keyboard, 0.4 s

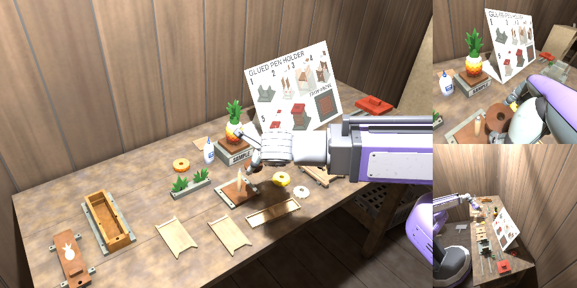R 103 614 694, -35 91 23, 54 0 84, 24, tips 14 16 122, 16 76 123, 7 33 70, -8 29 64, -17 31 57. Base. Camera 756, 0 62 79, 100 1 0

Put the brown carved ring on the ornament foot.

> a28 f16 w18 k1 e3 j1 x15
